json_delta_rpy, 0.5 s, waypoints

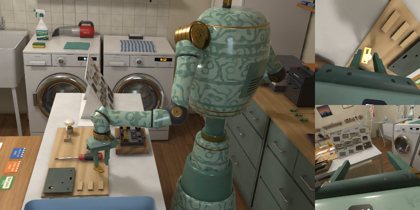R 332 -237 196, 80 58 -14, 58 -81 -1, 110. L 157 601 51, 0 1 -100, 32 95 1, 33. Base. Camera -822 1443 910, 58 -70 -41, -75 -66 6

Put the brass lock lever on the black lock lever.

{"right": {"position": {"x": 0.1, "y": 0.1, "z": 0.0}}, "left": {"position": {"x": 1.0, "y": 0.3, "z": -29.3}, "rotation": {"roll": -0.5, "pitch": 0.0, "yaw": 0.0}}, "base": {"forward": 0.1, "left": -0.1, "turn_left": 0.0}}
